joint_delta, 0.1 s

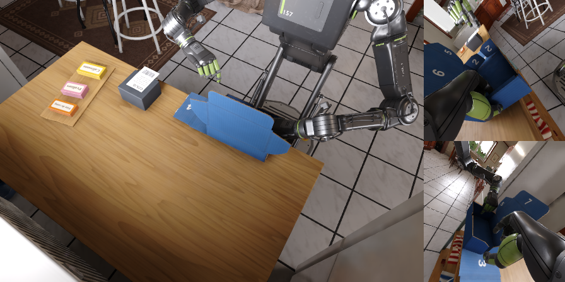R joints 7 51 -4 120 101 -70 -49, 363 -183 148, 10 39 -91, 22 89 41, 30, tips 15 16 124, 15 78 126, 7 43 74, -10 40 66, -22 39 59. L joints 30 40 -39 106 80 -70 -50, 408 104 44, 7 -12 -99, -4 99 -12, 3, tips 15 -31 125, 17 -53 123, 6 -45 59, -10 -43 58, -21 -41 52. Torso joints 404. Base. Camera 981 212 918, -44 -28 -85, -54 84 0

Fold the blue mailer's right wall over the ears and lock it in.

R503499498498500499501501t500500500i500500500m500500500r500500500l501500500 L486495494478502507480498t500489497i500500501m500501507r500501501l500500501 B500500500
